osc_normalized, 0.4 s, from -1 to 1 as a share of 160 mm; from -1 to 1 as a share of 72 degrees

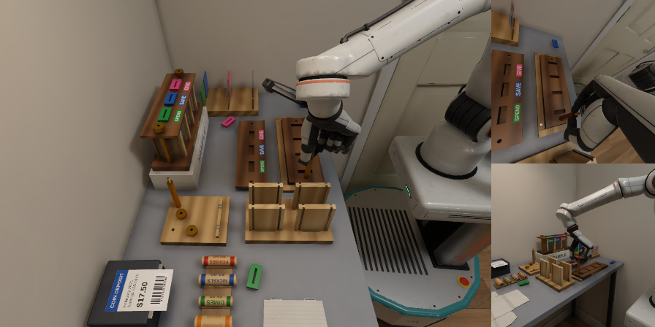R 501 143 101, 12 15 -98, -56 -80 -19, 2, tips 25 50 155, 26 82 157, 9 64 89, -15 61 79, -31 59 72. Base. Camera 610 645 620, 9 -67 -73, -100 -9 -3

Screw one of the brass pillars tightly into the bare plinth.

[0.014, 0.006, 0.000, -0.001, 0.002, -0.591, 1.00, 0.000, 0.000, 0.000, 0.000, 0.000, 0.000, 0.000, 0.000, 0.000, 0.000, 0.000, 0.000, 0.000, 0.000, 0.000, 0.000, 0.000, 0.000]
